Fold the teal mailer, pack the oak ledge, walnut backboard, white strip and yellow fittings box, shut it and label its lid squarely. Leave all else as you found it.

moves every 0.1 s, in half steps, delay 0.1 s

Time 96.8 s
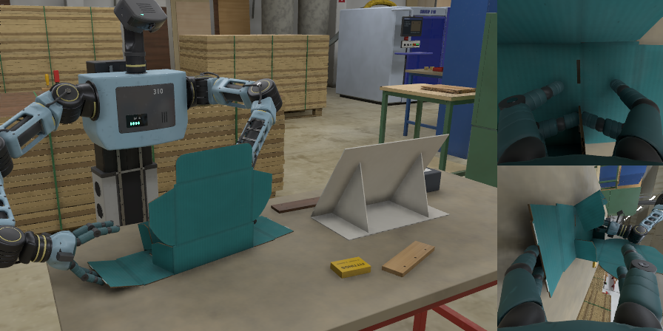C516 R414629505574534558527406521112t519434631i519566631m481566631r481434631e336578532 L487645564493598520581494558064t519550631i519470624m481494605r481508606e512552615

R580498564509500491500e503528512
R568482567511500490500e494528517
R549464565514502489500e480518519
R527450561521504492500e467508522
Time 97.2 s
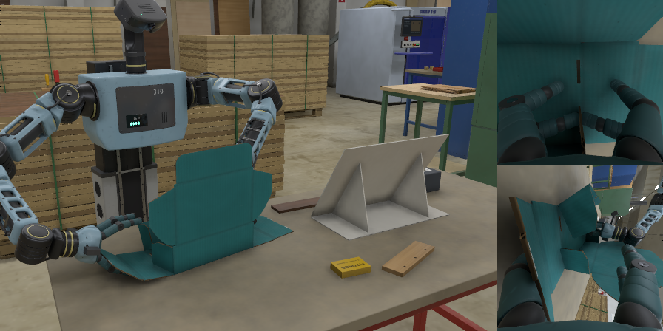C516 R425627515576527559522404516112t519433631i519566631m481566631r481433631e336582534 L487645564493598520581494558063t519550631i519470624m481494605r481507605e512552615

R509446557529504496500e466502521
R501456554534504498500e467504524
R500468553536504499500e473510525
R502480552537504502500t500504502e480516524
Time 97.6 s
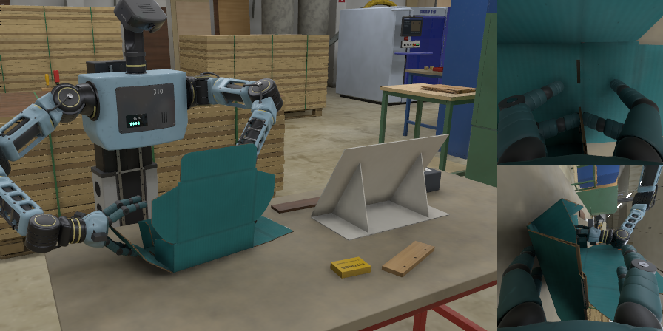C516 R426619524578517561521402500112t518431630i519566631m481566631r481433631e330582538 L487645564493598519581495558063t519550631i519470624m481494604r481508605e512552616

R503488550538504504500t501505502e483520527
R507498545536504508500e488524525
R509506542532502511500t501505502e493526523
R512508532524502509500e498526519
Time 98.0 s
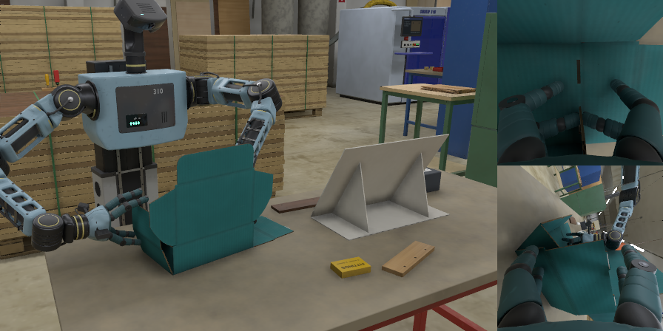C516 R426618532579508561524405481112t519434631i519566631m481566631r481434631e328585542 L487645564493598520581494558064t519550631i519470624m481494604r481508606e512552615

R510506522517502506500t500502501e500520515
R507504514t500498499e499514511
hold
R505502504502500501500
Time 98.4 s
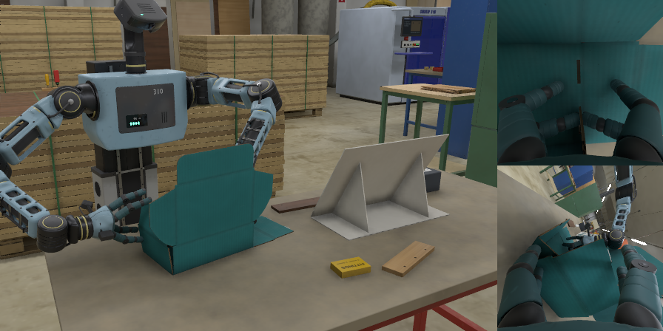C516 R427618534579506561527407474112t519435632i519566631m481566631r481433631e327588544 L487645564493598520581494558064t519550631i519470624m481494604r481508606e512552615

hold
Rr500502501
hold
R501506503t500512500i500488500m500488500r500513500
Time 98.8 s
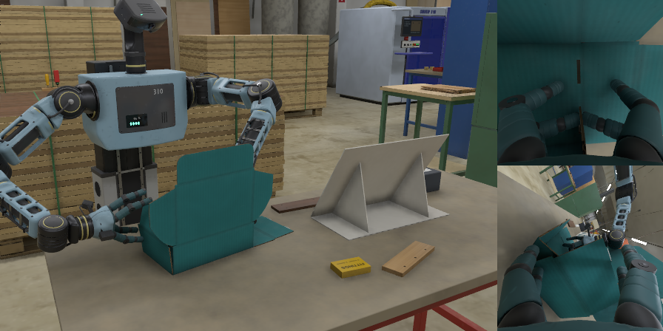C516 R427618534579506561527407474112t519434631i519566631m481566631r481433631e327588544 L487645564493598520581494558064t519550631i519470624m481494604r481508606e512552615

R500518504499502502500
R499526506500506504500t500511499i500489499m500489499r500512500e496510514
R500526504499506506500t500510499i500490499m500490499r500513500e495512515
R502524505498508508500t500511498i500489499m500489499r500513500e491510515
